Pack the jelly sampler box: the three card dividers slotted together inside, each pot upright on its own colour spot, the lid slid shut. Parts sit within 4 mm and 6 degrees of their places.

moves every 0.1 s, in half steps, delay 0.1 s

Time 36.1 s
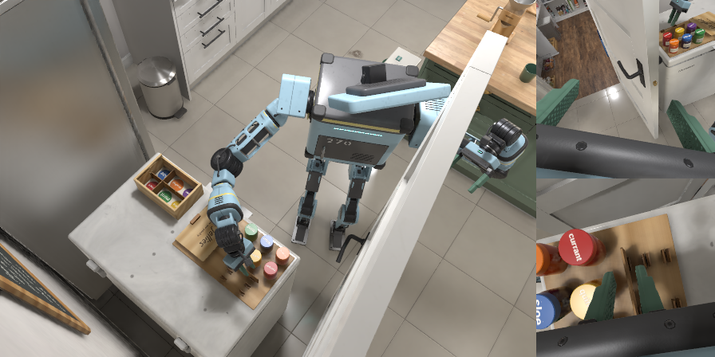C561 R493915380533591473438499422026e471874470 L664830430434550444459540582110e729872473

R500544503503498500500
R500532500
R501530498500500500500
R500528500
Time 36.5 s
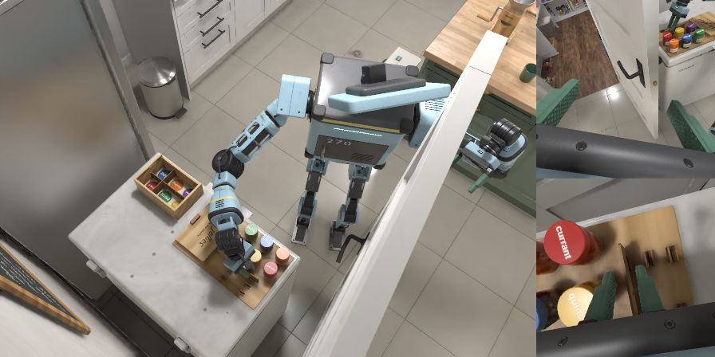C561 R493924380533591475438501421026e473877470 L663830430434550444460539582110e729872473

R500516500
hold
R500500500
hold
R500500500500500500474
hold
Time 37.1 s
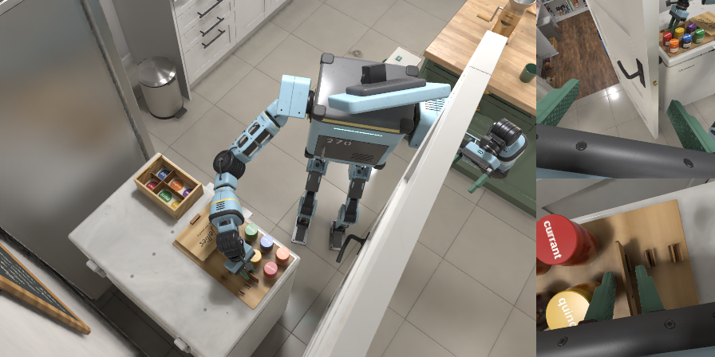C561 R493927380533591474438500421026e473878470 L663830430434550444460540582110e729872473

hold
hold
R500494500
R500458500
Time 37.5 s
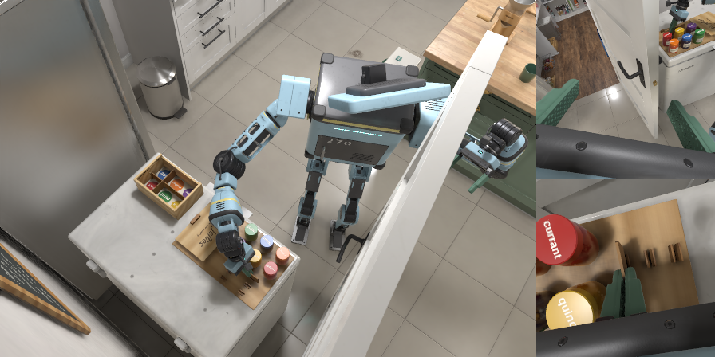C561 R493927380533591474438500421002e473878470 L663830430434550444460540582110e729872473

R499418502
R497400503
R492402509500504500500
R473418524500516500500
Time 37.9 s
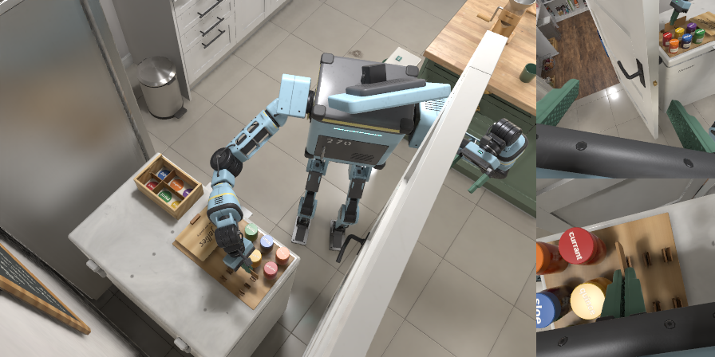C561 R493909381533591474438500422002e469871470 L664829430434550444460540582110e729872473

R451438545500526500500
R438466557500532500500e454494569
R433488564500536500500
R431502565501538498500
